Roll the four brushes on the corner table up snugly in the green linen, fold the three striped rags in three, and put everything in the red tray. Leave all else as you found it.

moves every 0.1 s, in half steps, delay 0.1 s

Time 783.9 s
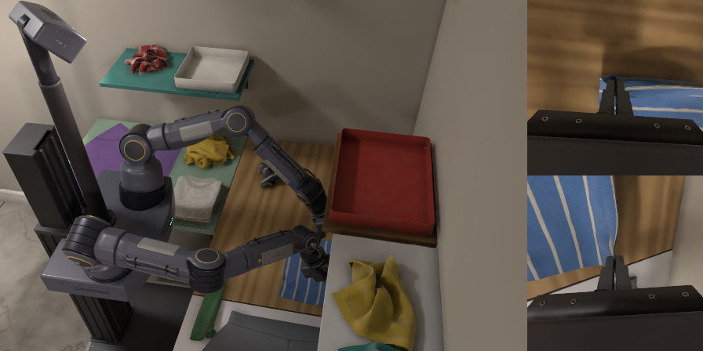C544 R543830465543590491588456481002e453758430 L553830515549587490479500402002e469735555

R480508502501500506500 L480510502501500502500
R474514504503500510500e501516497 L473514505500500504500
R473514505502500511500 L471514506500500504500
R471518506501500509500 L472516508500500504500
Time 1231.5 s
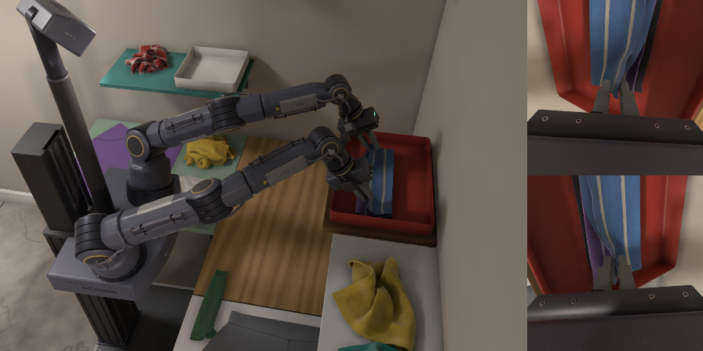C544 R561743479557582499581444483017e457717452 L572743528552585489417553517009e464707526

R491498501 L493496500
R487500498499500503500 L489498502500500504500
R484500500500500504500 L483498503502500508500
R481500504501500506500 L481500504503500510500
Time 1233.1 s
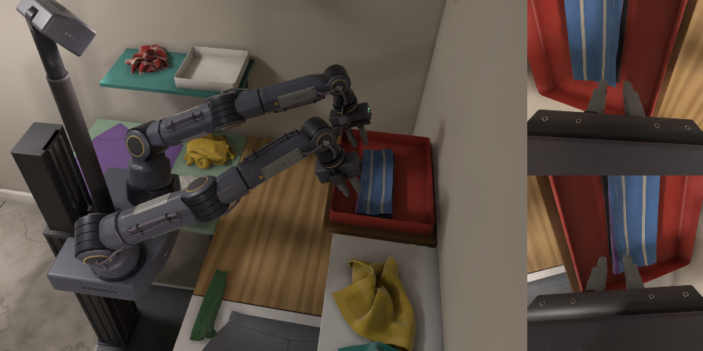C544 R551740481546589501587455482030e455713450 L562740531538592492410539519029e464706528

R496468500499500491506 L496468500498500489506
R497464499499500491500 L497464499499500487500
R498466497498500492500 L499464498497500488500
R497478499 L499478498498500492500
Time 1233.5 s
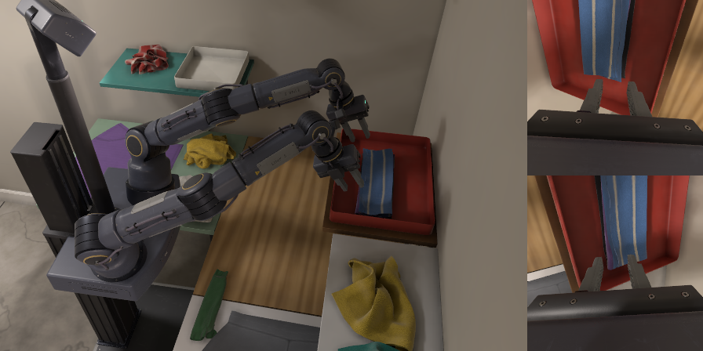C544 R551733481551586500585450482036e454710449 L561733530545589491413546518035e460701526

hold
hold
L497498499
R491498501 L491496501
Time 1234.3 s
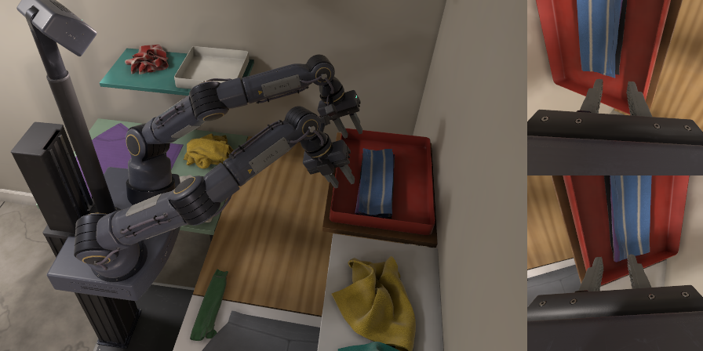C544 R542731481551586498585450482036e450705442 L554730531547588490414548518035e452693523

R398492494497502507500 L408492511
R404496493497502507500 L417494510500500504500
R411508488499502510500e465478454 L427502507501500506500
R421520485501502513500e474490457 L435510504502500508500
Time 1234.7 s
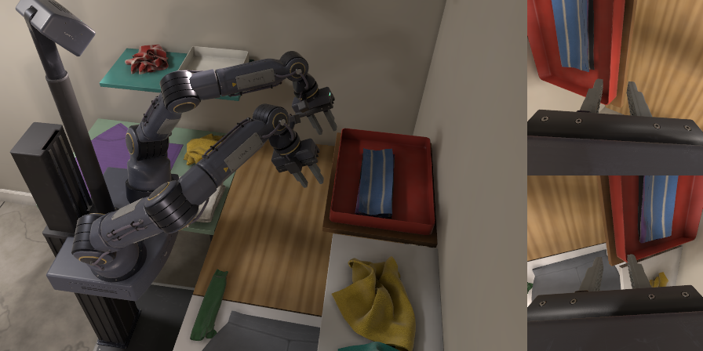C544 R521729479547588495586453482036e441696428 L535729534545589490413546518035e435682518

R426540479502500515500 L441520503502500508500
R430554477500500516500 L444528501502500508500
R433566475500502516500 L449534501502500508500
R435572474502502515500 L453536500501500506500
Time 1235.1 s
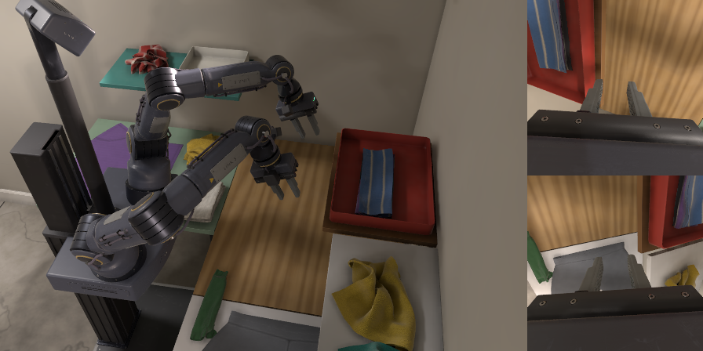C544 R506739474538592495591462481036e434693419 L523734534540591492411541519035e426679516

R436574471502500515500e480510456 L457534503500500507500
R440568471502500515500e483514461 L462530502501500506500
R442564470501500513500e480510463 L468528501501500506500
R445560468499500510503 L471524499500500504503
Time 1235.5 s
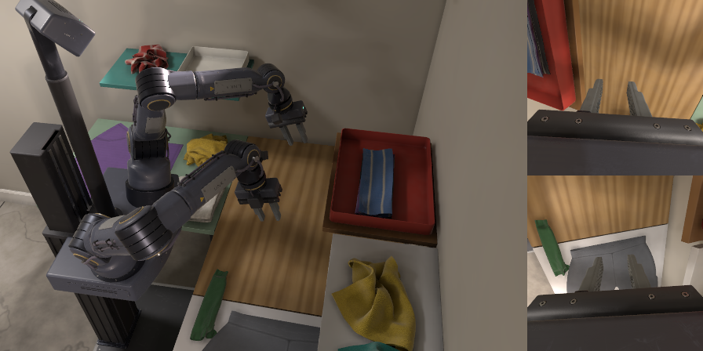C544 R493755468528596496594472480036e429695409 L515742534536593492409537520035e420678514

R444558466501500509500 L472520500500500504500
R446558465501500509500 L473520502502500503504
R449560463501500509500 L478520502502500503500
R450560460501500509500e475512466 L479520501499500503505
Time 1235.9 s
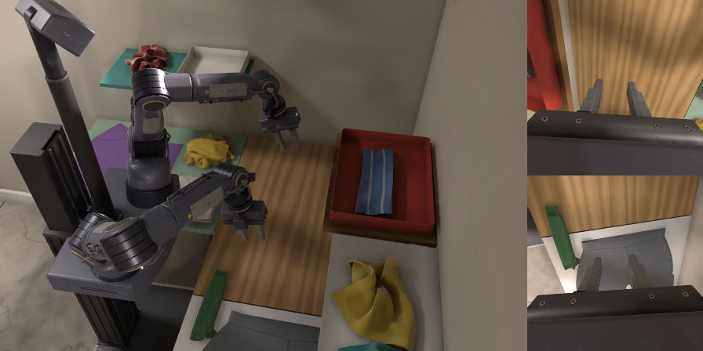C544 R482767460522598496595478480039e423695402 L510747534533594493408534520038e418677513

R453560461502500508500e477514465 L480518502499500503500
R451560462502500508503e477512470 L480518502502500503500
R451560462500500507500e480512475 L480518502
R453562461500500507500e483516475 L479520501499500503503
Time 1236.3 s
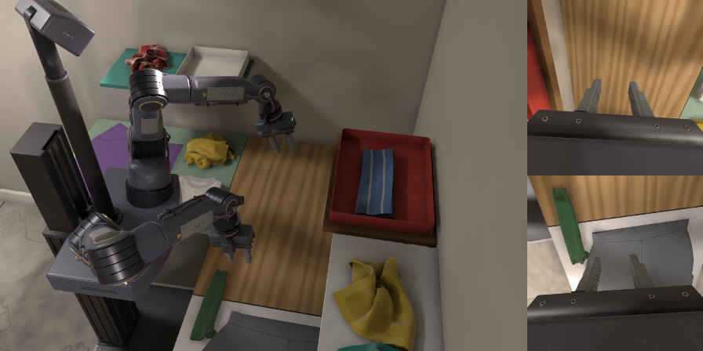C544 R472781452516599498597484480042e418697396 L506751534531595494407531520040e416677512

R453562465501500509500e487518475 L480520502499500503500
R453564465501500509500e490520476 L479522501500500504500
R454568467500500507500e492524475 L479524501
R453570468501500506500 L478524499502500503500
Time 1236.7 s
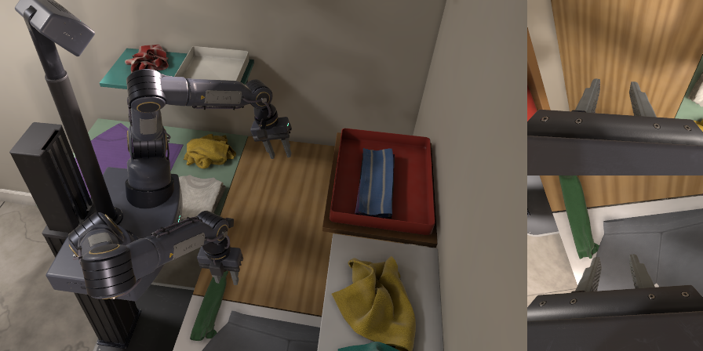C544 R462795444510599498597490480042e414701390 L502756534528596494406529520043e415677511

R451572469501500506500 L478526499
R450576467501500506500 L478528499500500504500
R453576468502500508500e500542472 L478528499
R456572470501500509500e501546471 L479528501499500503500
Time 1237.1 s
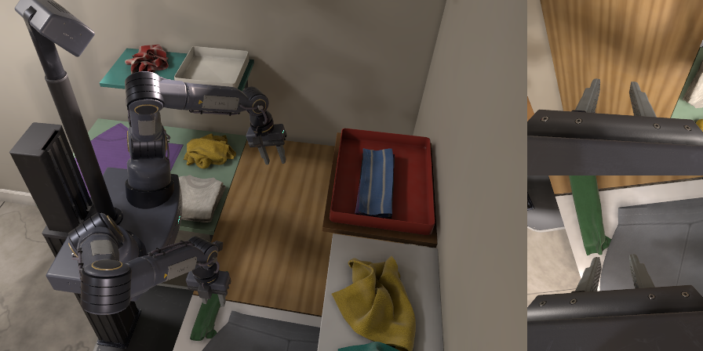C544 R452811437505600499598495480042e413707385 L498762534526596494406527520043e414678510

R461562474500500507500e502542476 L481524500500500504500
R467552480500500504500 L484518500
R479530489 L489510502
L494504501
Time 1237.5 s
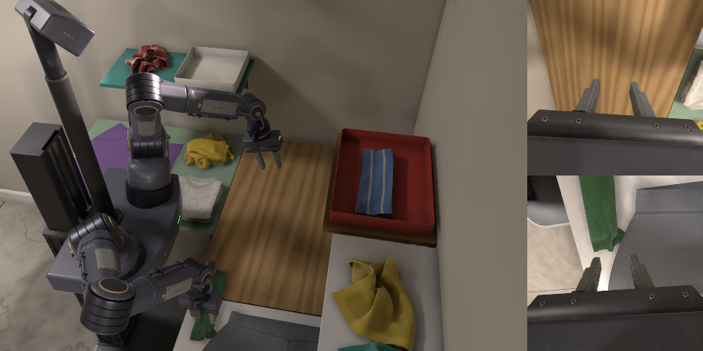C544 R445824431500600500598500480042e413715380 L495766533524597495405525520043e414678509

R498498501
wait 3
R500498504
R503496505 L500500504
hold
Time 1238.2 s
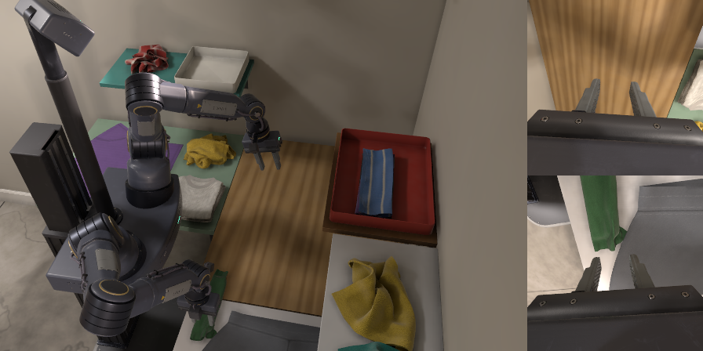C544 R445824431501600500598499480042e413716379 L494767533524597495405525520043e414678509

R501498502
hold
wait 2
L500500500
L503506493499502498500
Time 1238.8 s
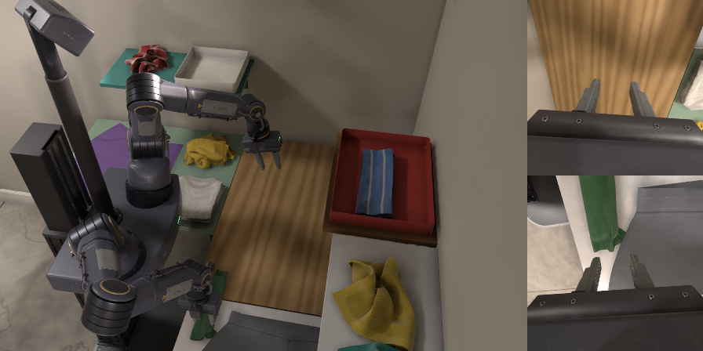C544 R445824431501600500598499480042e413716380 L495767533524597495405525520043e414678509

L510514485498504497500
L514524477497506495500
L519530470496508493500
L522538463495510491500e524504509
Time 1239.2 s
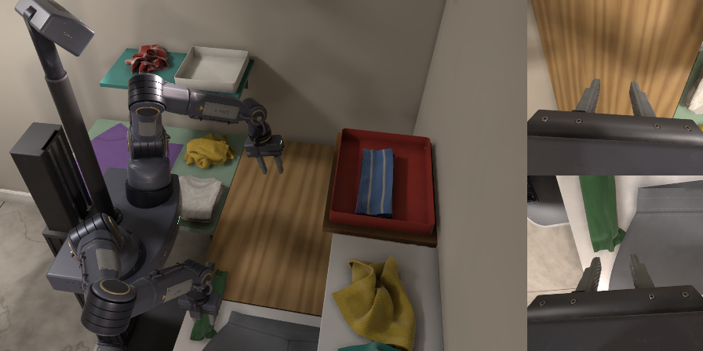C544 R445824431501600500598499480042e413716380 L497770530526596493406527522043e416679509

L524544455492510491500
L523550449491510489500
L521554445491508489500
L517560443491506489500e538512509
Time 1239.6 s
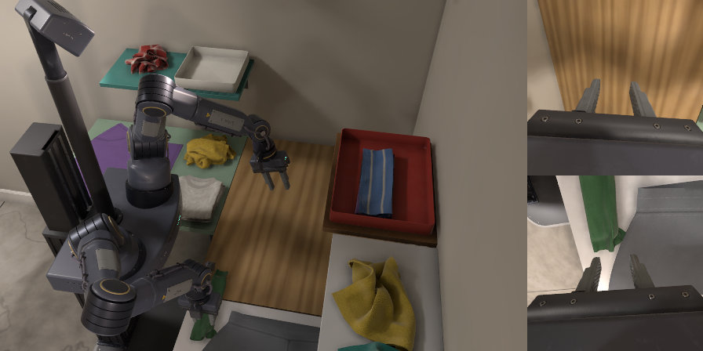C544 R445824431501600500598499480042e413716380 L502780520531594486410534528043e422680510

L511562442491504489500e541512513
L505564443492502491500e543514514
L497566445493500492500e546516514
L487566452495496496500e546518519
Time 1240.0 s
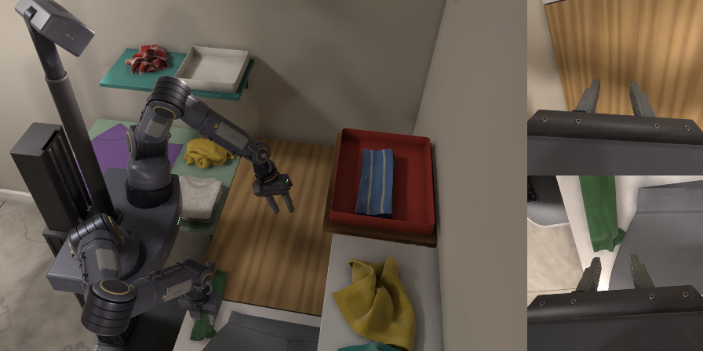C544 R445824431501600500598499480042e413716380 L505793507537591480414542528043e430683512

L477566455498494497500e547518520
L468564459500492500500e547520523
L459558467501490506500e545520524
L447554471503490510500e544522522
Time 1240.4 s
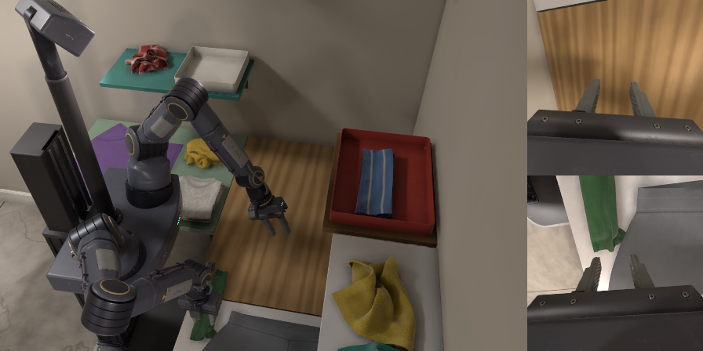C544 R445824431501600500598499480042e413716380 L501808497540589480413544524043e440687516

L439548476506492513500e542520523
L429544480508492516500e540522527
L424536483509492518500e538522528
L419526486510494520500e536522529
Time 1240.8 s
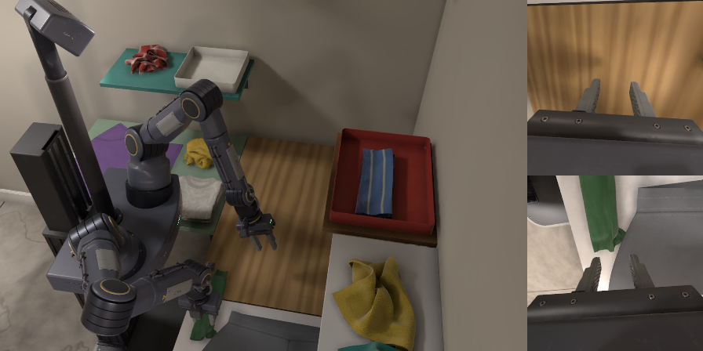C544 R445824431501600500598499480042e413716380 L489819491533594486408535519043e449691521

L420518488509496523500e535522530
L422510491509498523500e529522529
L428504492508500521500e526518527
L433498494508502521500e524518525
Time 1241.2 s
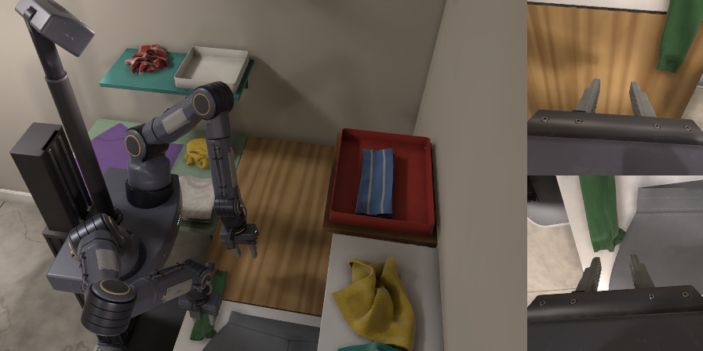C544 R445824431501600500598499480042e413716380 L473823488518598494403519518043e455696527

L443494495507502519500e520516521
L451494497505502516500e516512518
L460494499503502512500
L472494500501502509500
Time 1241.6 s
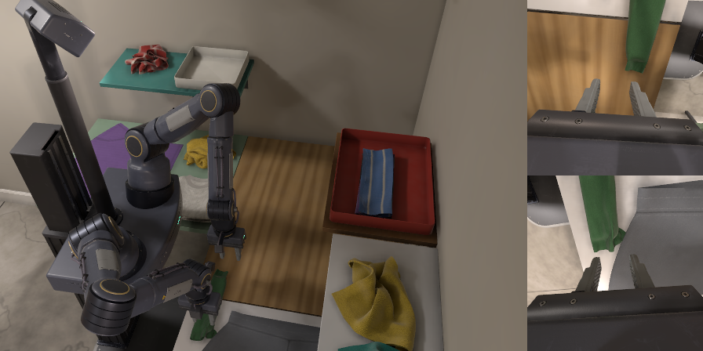C544 R445824431501600500598499480042e413716380 L460822487505600499402505520043e459698531

L484496500501502506500
hold
hold
R497502502 L499502503499500498497
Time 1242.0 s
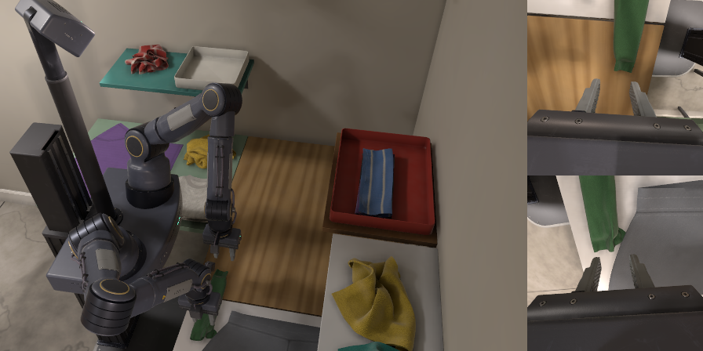C544 R445824431501600500598499480042e413716380 L457822486500600500402500521043e460699532

R490512503 L491514505
R481524504500500500497 L483530506
R477532505499502498500 L481538507499500498500
R477532505 L481538507498500497496
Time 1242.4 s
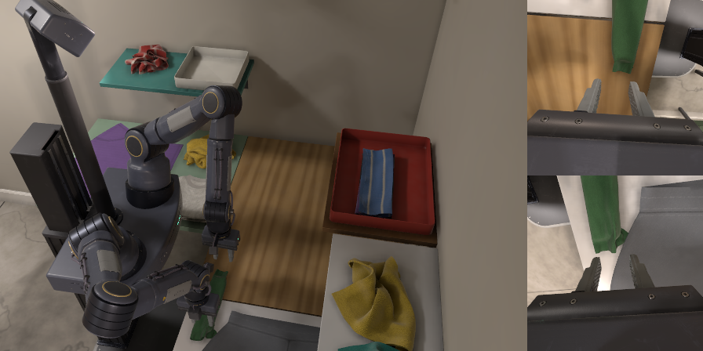C544 R444827432501600500598499480042e414718379 L455825487500600500402500521040e460700529

R477532505499500498497 L481538507
R476532503501498497496 L480538505499500498497
R479532504500500496497e497544483 L481538507498498497500
R479528504e499540487 L481534507e484516447
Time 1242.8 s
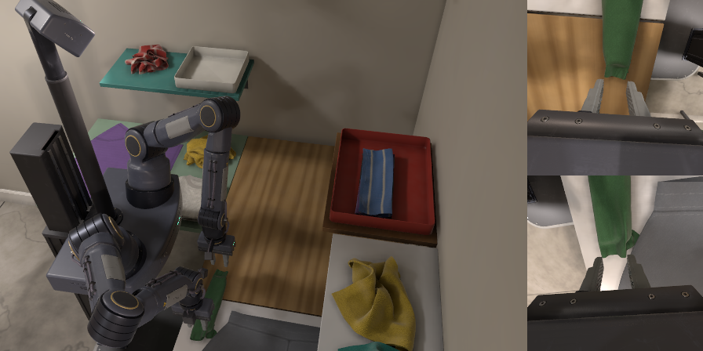C544 R439834432502600500598498480035e415725377 L451834488502600499402502521033e459703520

R486516504 L487520506501500497500e493512469
R495504503 L495506503e499506491
R499500503 Le500502500
hold
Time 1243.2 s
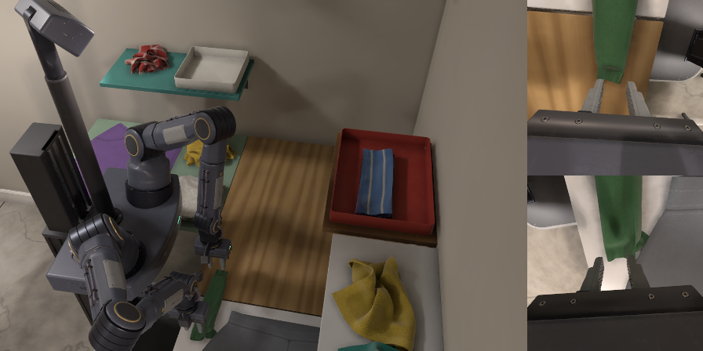C544 R436838432503600500598497479034e415730375 L449838489504600499402504520033e456705512

R498500501 L500500500
R499510503498500497500 L500510500498500497500
R499520505498500492500 L500522500498500492500
R499524505498500489500 L498526501498500489500
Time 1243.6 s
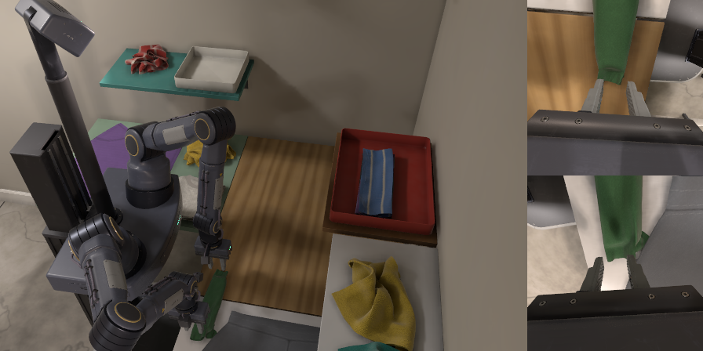C544 R436839433504600499598496479034e416732375 L449839488505600499402505520033e455706510

R499524505499500491500 L497524499498500492500e473516451
R499518505 L497518502e488516472
R499510503499500498500 L498512501499500498500
R499508503 L499510503
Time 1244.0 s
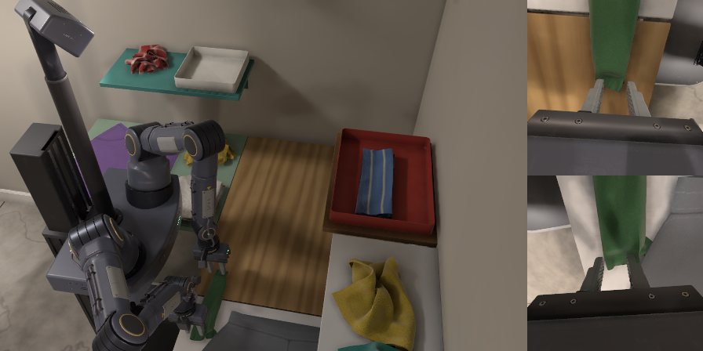C544 R436844433510600499597490479034e416739374 L449845488510599497403510520033e450709500

R498510501 L498510501
R498510501 L498508501
R498510501 L499508503
R499508503 L499510503
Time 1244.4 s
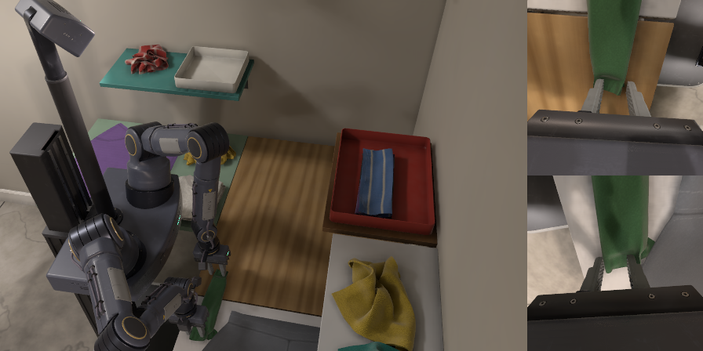C544 R436847433510599498597490479034e416742373 L449847488510599497403511520033e452712501

R499508503 L499510503
hold
hold
hold
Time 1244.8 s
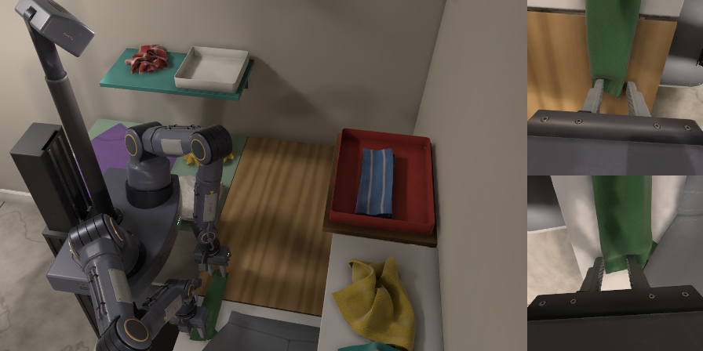C544 R436848433510599498597490479034e416744373 L449848488510599497403511520033e454713501

R498500501
hold
R497500502
R497502502
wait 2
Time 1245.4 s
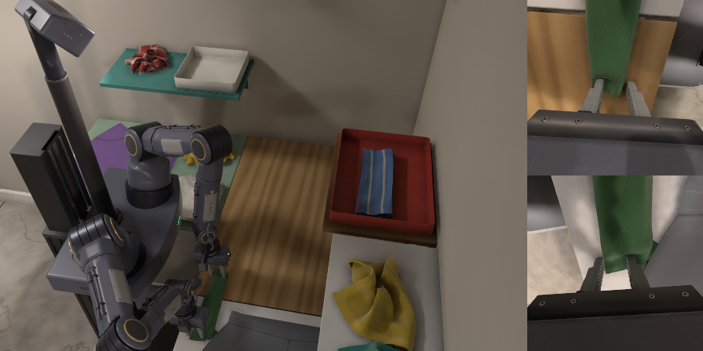C544 R436848433510599498597490479034e416744373 L449848488510599497403511520033e454714501

hold
R498502501499500498497 L498500501500500500497
R500500500 L500500500499500498496
R501502502499500498496 L501500502
R503502501 L501500502501500497497
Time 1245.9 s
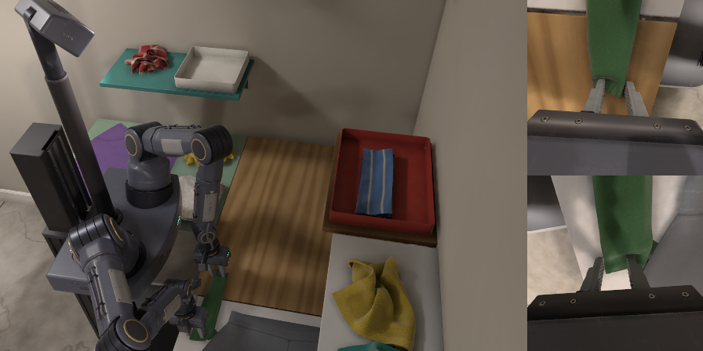C544 R436848433511599498597489479031e416744373 L449848488511599497403512520029e454714502

R503500501499500498497 L501500502
L501500502499500498497
R504500502501500497497 L504500502
L503500501499500498497
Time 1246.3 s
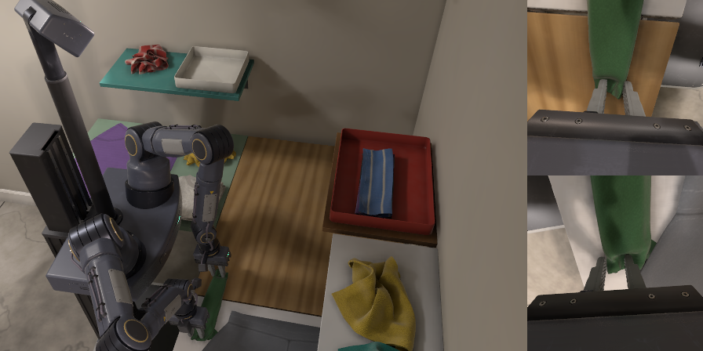C544 R437849433512599497597488479024e416744373 L450848488512599497403513520023e455714502

R504500502501500497497
L501500502499500498497
R503500501499500498497
L501500502
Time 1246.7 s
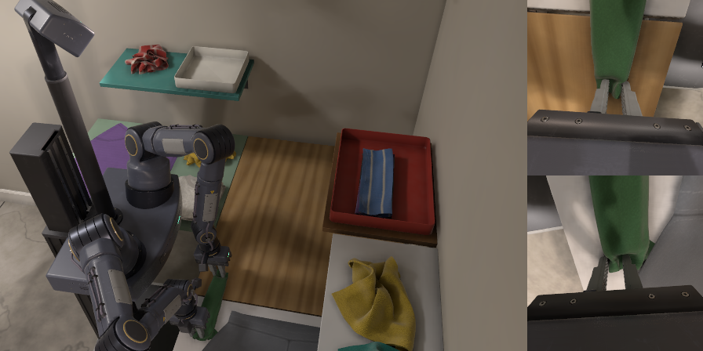C544 R437849433513599498597487479018e416744373 L450848488513599496403514520017e456714503

R501500502499500498500
hold
hold
R501500502500500500497 L501500502500500500497
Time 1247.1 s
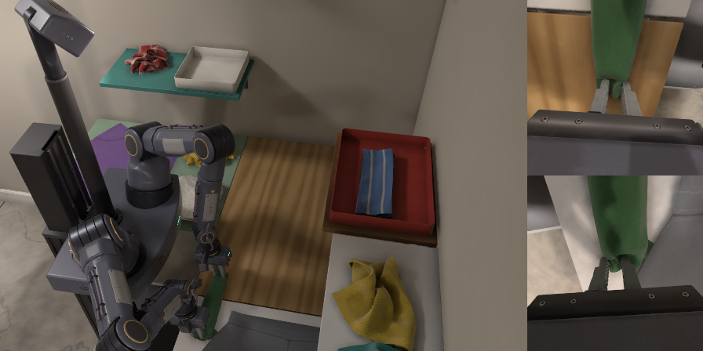C544 R438849433513599497597487479018e416745373 L450848488513599496403514520017e456714503

R503502501500500500496 L501500502500500500506
R503500501501500502497 L503500501501500502500
R503502501501500502496
L503500501501500502506
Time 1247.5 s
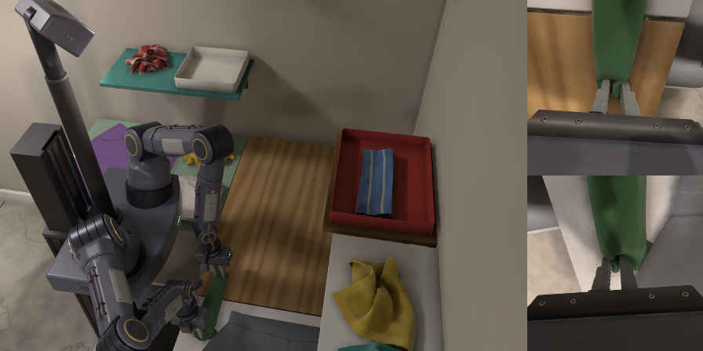C544 R438849433512599498597488479011e416744373 L451848488513599497403513520014e455714502

R501500502500500500497 L501502502500500500506
L501502502500500500506
R501500502500500500497 L500502504500500500506
R503500501 L502502503500500500506
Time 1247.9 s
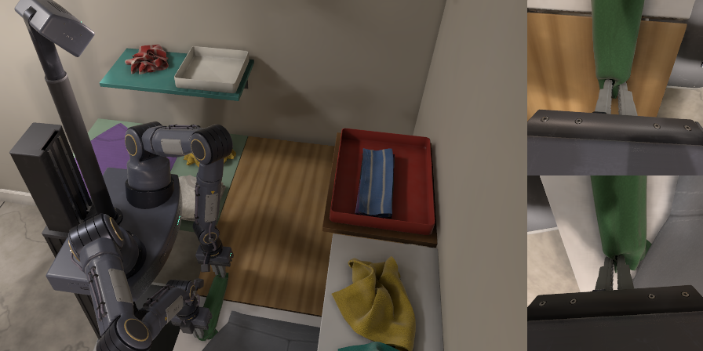C544 R439849433512599498597488479003e416744374 L452848487512599497403513520008e454714501

R503500501498500501504 L502502503500500500506
hold
L499502503
hold
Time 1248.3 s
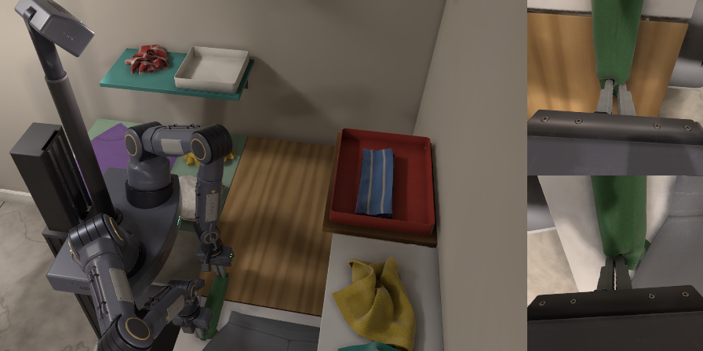C544 R439849433512599498597488479003e417743374 L452848487512599497403513520006e454713502

R498500501500500500497 L499502503500500500506
R498498501500500500497
hold
L499502503
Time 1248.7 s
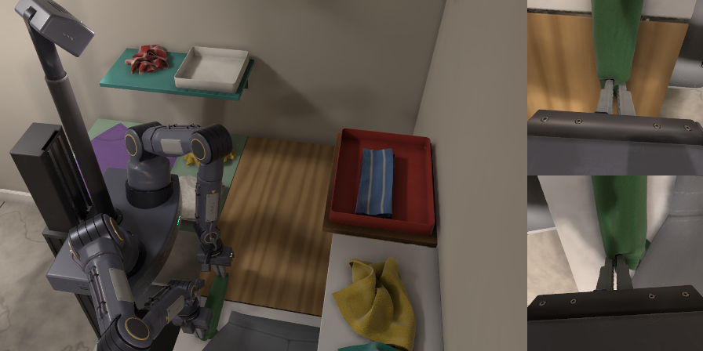C544 R439849433512599498597488479004e417743374 L452848487512599497403513520006e454713502

hold
hold
hold
R500500500499500498506
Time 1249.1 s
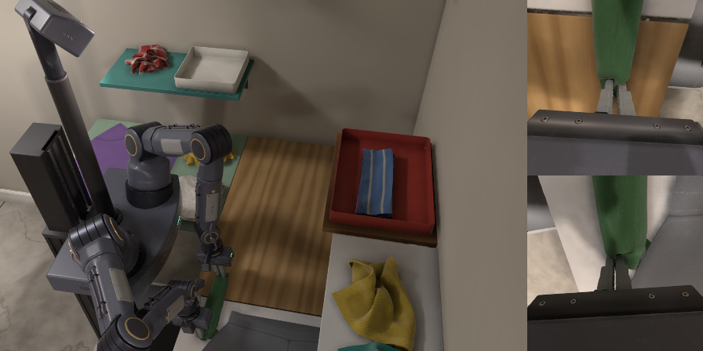C544 R439849433512599498597488479002e417743374 L452848487512599497403513520006e454713502

hold
R498500501500500500500
hold
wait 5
R495498503498500501510 L495502503501500502510
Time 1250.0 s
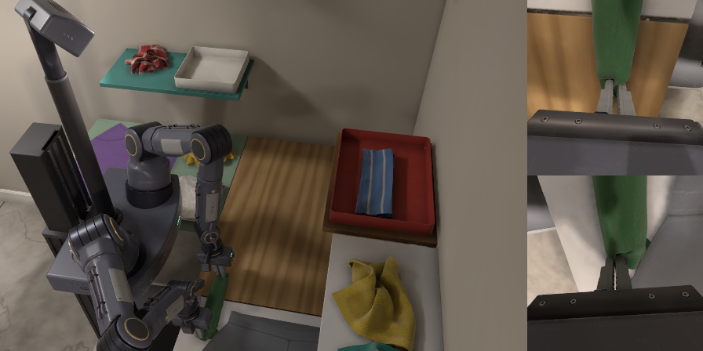C544 R439849433512599498597488479003e417743374 L452848487512599497403513520006e454713502

R493498504499500503515 L491502505501500502511
R490498503 L489500505502500503500
R489498505500500504522 L487500506502500503520
R489498505 L489500505499500503500
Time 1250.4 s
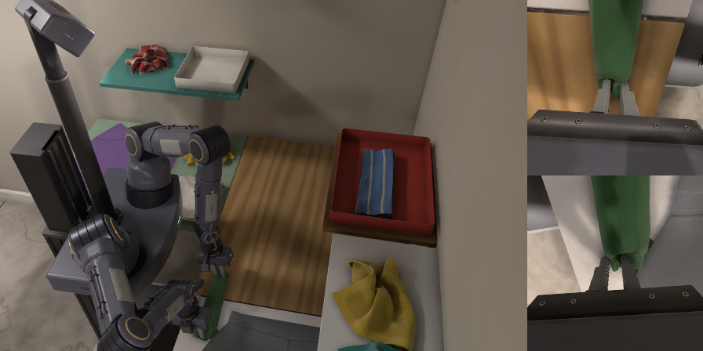C544 R438848433511599498597489479024e417743374 L451848488510599498403511521020e453713500

R493496504501500502500 L491498505500500504500
R495492503502500503500 L494492506501500506500
R496486500501500506500 L496484500e465482477
R498478501501500506500 L498478501500498504500
